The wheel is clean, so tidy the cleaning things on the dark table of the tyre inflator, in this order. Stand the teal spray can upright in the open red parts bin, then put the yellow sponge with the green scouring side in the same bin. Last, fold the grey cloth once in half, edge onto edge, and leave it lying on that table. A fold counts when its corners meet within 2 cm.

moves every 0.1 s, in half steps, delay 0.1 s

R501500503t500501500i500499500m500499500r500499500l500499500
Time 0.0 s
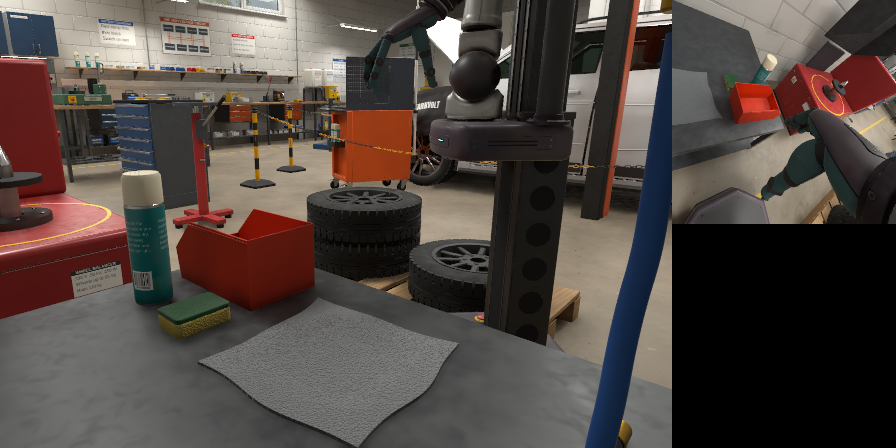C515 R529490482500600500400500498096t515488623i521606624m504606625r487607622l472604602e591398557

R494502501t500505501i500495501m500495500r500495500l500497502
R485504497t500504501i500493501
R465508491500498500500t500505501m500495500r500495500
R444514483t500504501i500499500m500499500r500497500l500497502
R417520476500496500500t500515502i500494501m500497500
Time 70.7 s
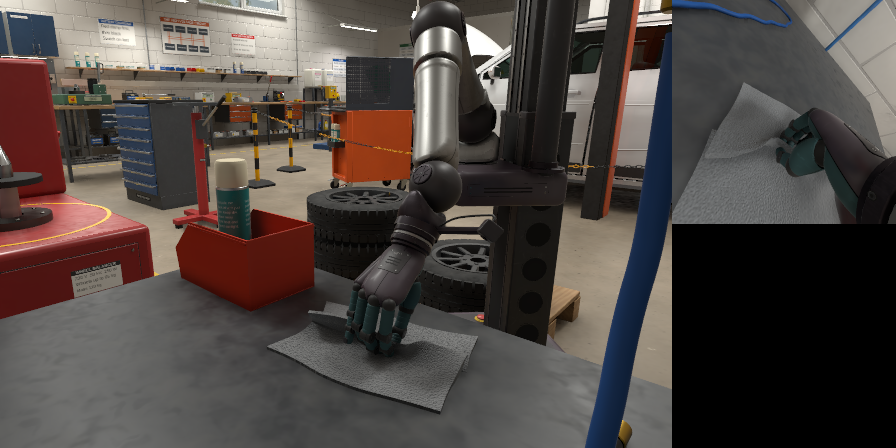C515 R516581397496600503434500424000t517544621i520558623m504559624r487558622l472589609e545468481

Rr500498500
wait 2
Ri500493498
R505504503
R509502508500504500500
R514500515500508500500m500497499
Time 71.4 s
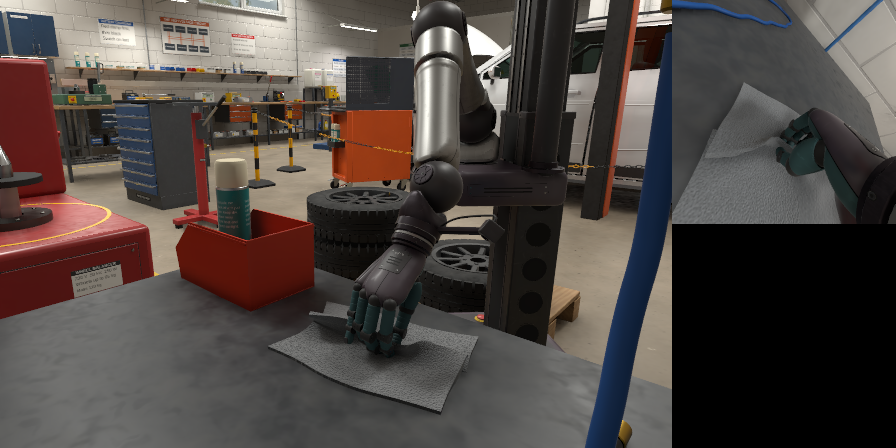C515 R516581397496600503434500425000t517544621i520558624m504559624r487558622l472589609e546467481

R525496527499514497500t500509496m500496499
R534490538499520497500
R543486547497522498500i500492498
R547484552498522499500
R552486555502516494500t500510496r500498500
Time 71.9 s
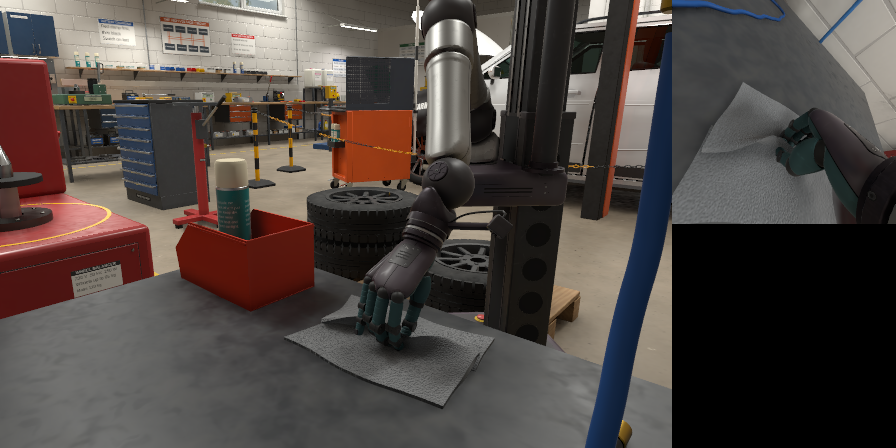C515 R522580403498600503427500432000t517543621i520558624m504558624r487557622l472589609e553461482

R554488559506512492500i500492497
R557492566508506488500m501497499e515464525
R560492571509502487500i500491497e512462528
R564494573509500487500
R565494574509500487500
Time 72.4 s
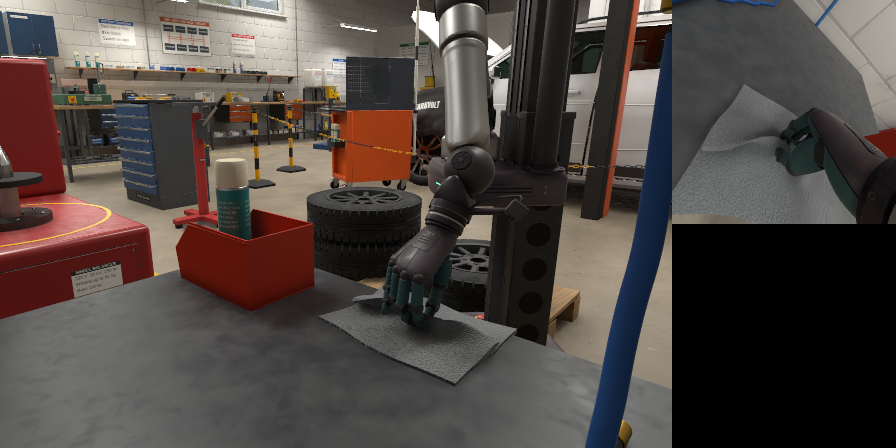C515 R533578416505600506423508437000t517543621i521558624m504557624r487556622l472589609e557453487

R567494575509500487500t500511496m500497499
R567494575509500487500
R567496575509500487500
R565496574509500487500t500511495m500496498r500498500
R565496574509500487500
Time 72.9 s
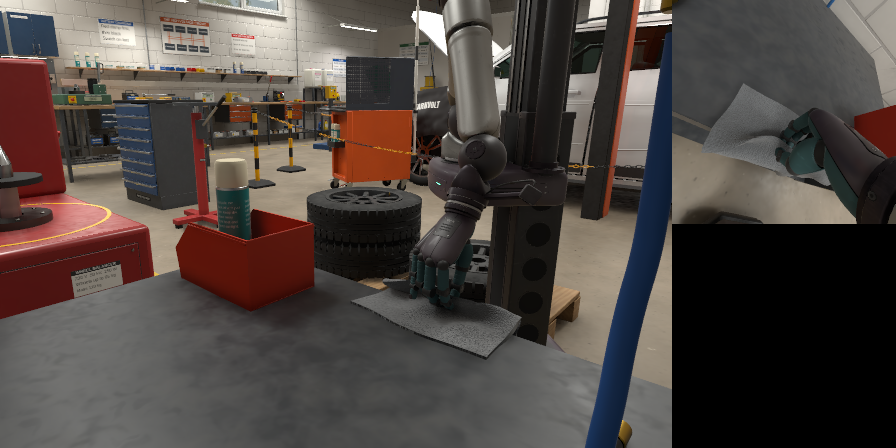C515 R547577430513598512424518438000t517543622i521558625m504557625r487556622l472589609e559447493

R565494574509500487500e510474528
R562494572509500487500l501501500e511476527
R558494567508500488500r500499499e510478524
R546496553507500490500e506486519
R532498539
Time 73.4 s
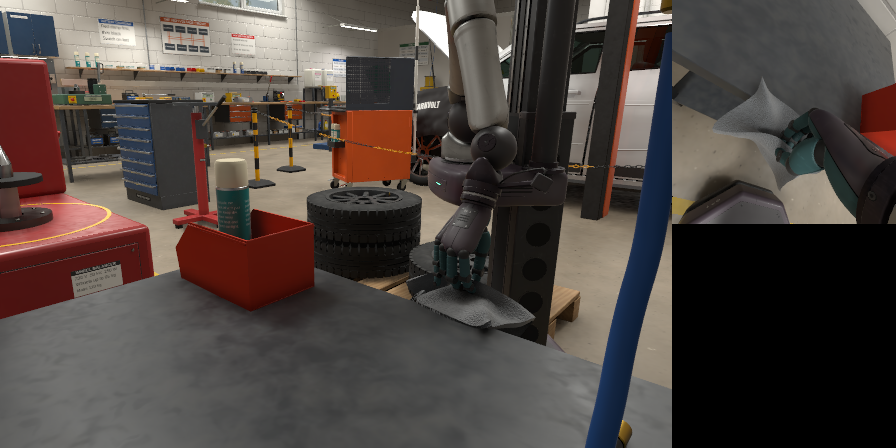C515 R559576445522596517426528439000t517543621i521559625m504557624r487555622l472589609e561441499

R518500522505500496500l500499500
hold
hold
Rl501499500
hold
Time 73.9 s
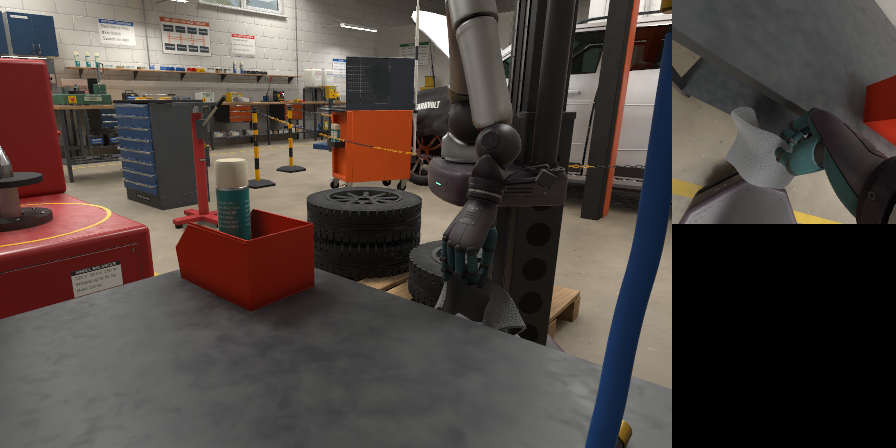C515 R563576448524595520426531440000t517543621i521559625m504557624r487555622l472588609e561441499

hold
Rl500499500
hold
hold
R500500500l500499500
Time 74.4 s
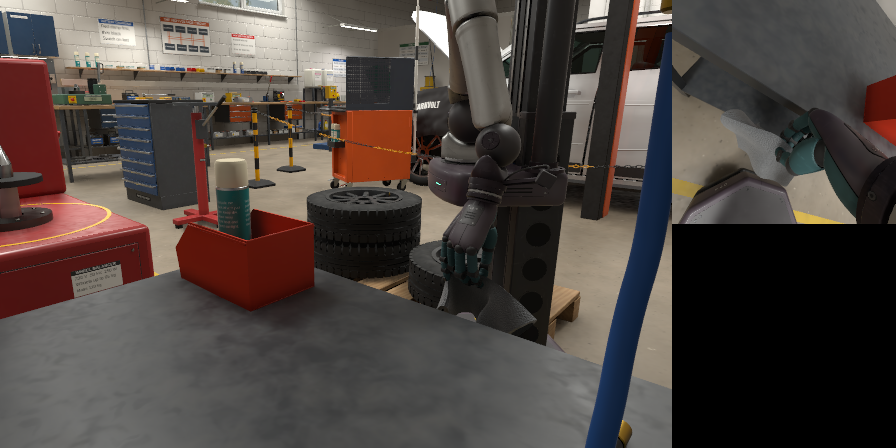C515 R563576448524595520426531440000t517543621i521559625m504557624r487555622l472586609e561441499

hold
hold
Rl500499500
hold
hold
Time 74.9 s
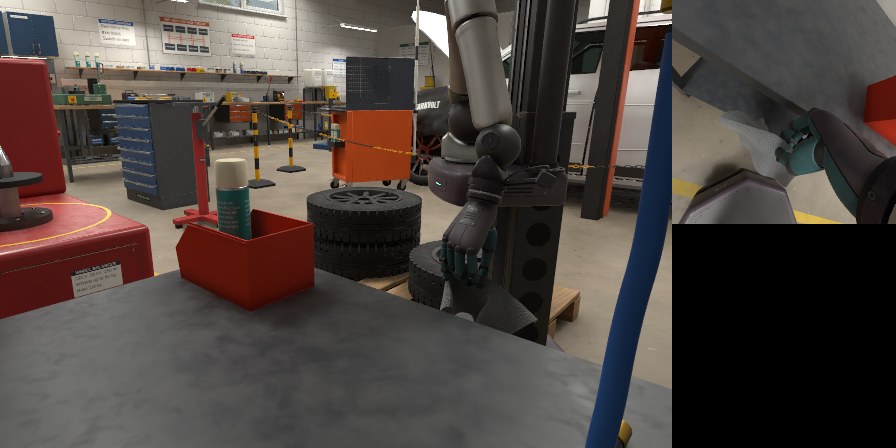C515 R562576448524595520426531440000t517543621i521559625m504557624r487555622l472585609e561441499

hold
Rl500499500
hold
hold
hold
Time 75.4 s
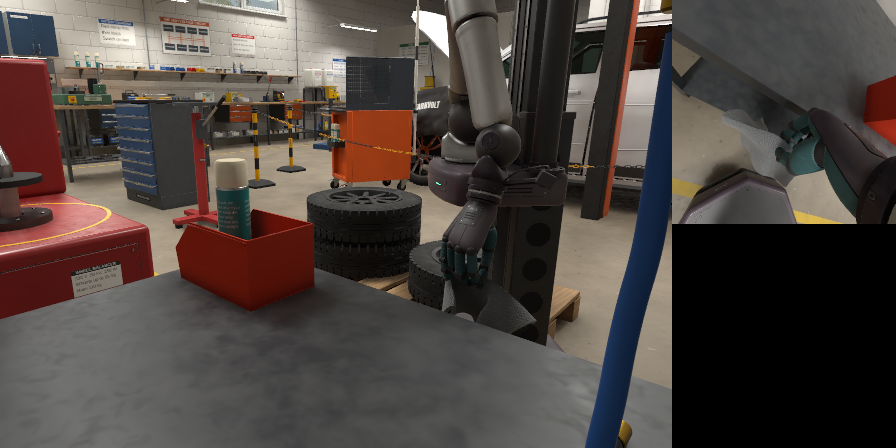C515 R562576448524595520426531440000t517543621i521559625m504557624r487555622l472584609e561441499

Rl501499500
hold
hold
hold
hold
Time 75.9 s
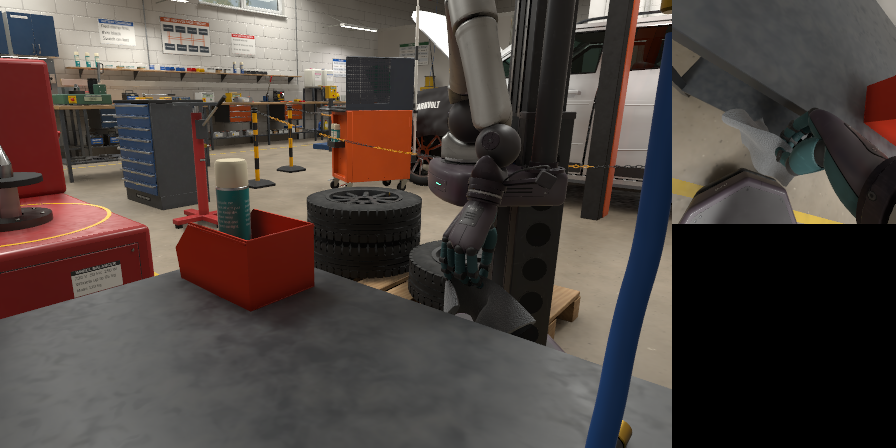C515 R562576448524595520426531440000t517543621i521559625m504557624r487555622l473583609e561441499

hold
hold
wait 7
R499496497498504499500
R500492493497508498500
R500486486492514497500
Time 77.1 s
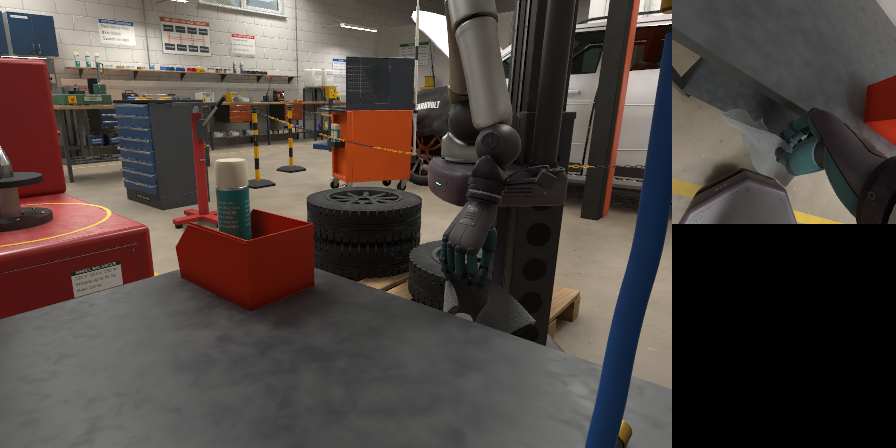C515 R562576448524595520426531440000t517543621i521559625m504557624r487555622l473583609e561441499

R501480477491522496500
R503472468487530494500
R500468461486538493500
R495468458484542491500
R490474459485544490500
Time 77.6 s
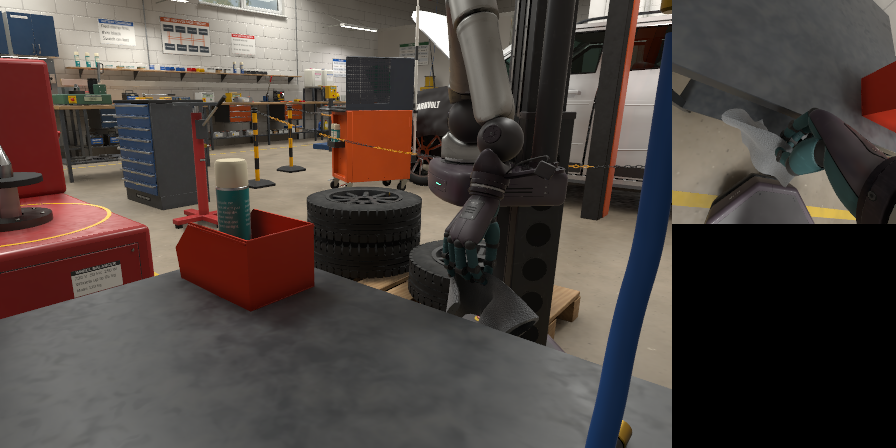C515 R563572442530595507417530453000t517543621i521559625m504557624r487555622l473583609e562440501

R482480459489544488500
R476488461495544482500
R468496466501542481500e462520488
R462504471506542477500e451528486
R456510472509542477500
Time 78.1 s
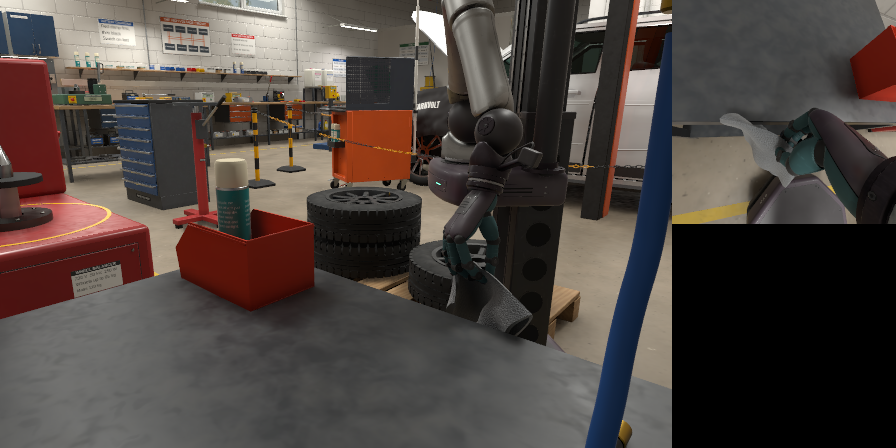C515 R559569433540591492410537478000t517543621i521559625m504557624r487555622l473583609e557442500

R451514476509542477500
R445516477507542476500
R440518481507542476500
R435518484506540477500e420548503
R431518491503538478500e412552512
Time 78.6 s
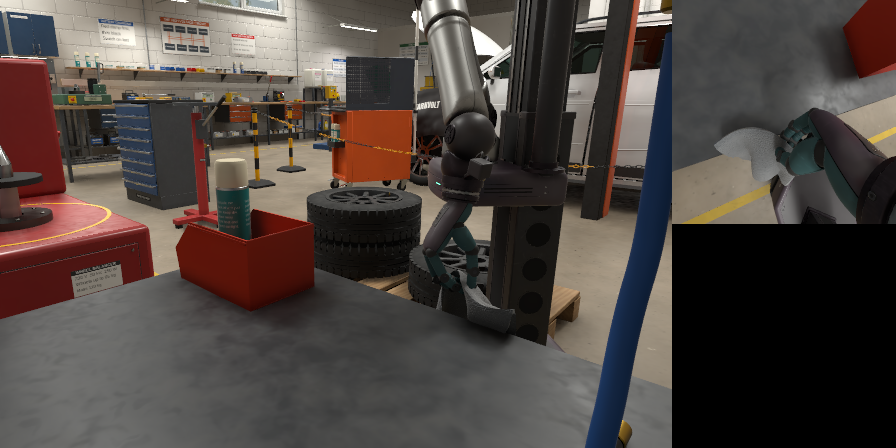C515 R549572428551585484415552507000t517543621i521559625m504557624r487555622l473583609e544450498

R427516496502534480500e409552522
R425514499500532478500e409552530
R424514501499530480500e414554533
R424514504499530480500e418556538
R426514505500530483500e425558538
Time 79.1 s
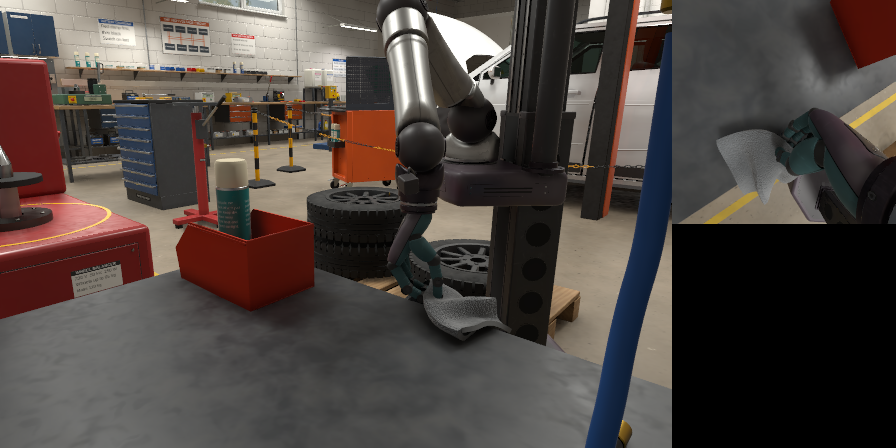C515 R534575426558577472428564526000t517543621i521559625m504557624r487555622l473583609e526460504

R432512507500528483500
R446510504499522487500
R461506504500516490500e466532518
Re479522510
hold
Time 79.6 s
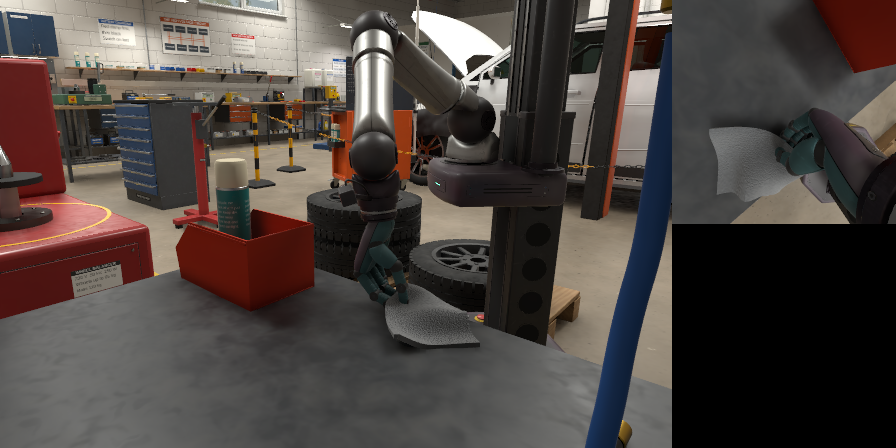C515 R523577426560571463439571537000t517543621i521559625m504557624r487555622l473583609e517468509

hold
hold
hold
hold
hold
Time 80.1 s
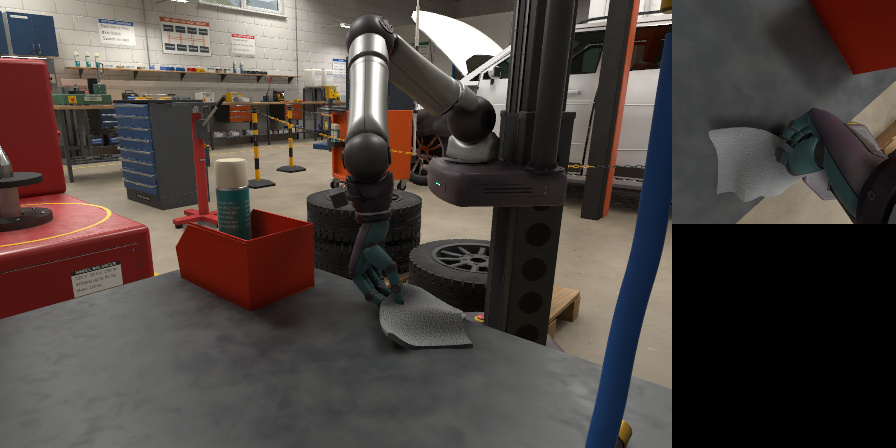C515 R522577427560570462440571537000t517543621i521559625m504557624r487555622l473583609e516469510

hold
R492498497
R482498490500498500500
R469498481
R458500473500496500500
